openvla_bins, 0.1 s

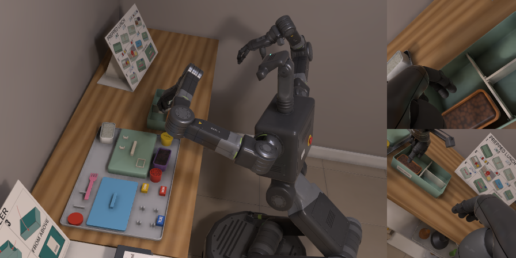R 265 -296 2089, -12 77 63, -99 -16 1, 96, tips 15 -12 123, 21 106 124, 4 106 125, -13 107 122, -28 104 102. L -95 -89 2075, 5 79 61, 99 3 -13, 62, tips 15 -8 124, 24 -85 126, 6 -85 126, -10 -40 66, -21 -39 59. Base. Camera 1321, 12 -77 -62

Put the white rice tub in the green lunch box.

128 128 128 128 128 128 255 128 128 128 128 128 128 128 128 128 128 128 128 128 128 128 123 127 123 129 126 128 170 128 128 128 128 128 128 128 128 128 128 128 128 128 128 128 128 128 128
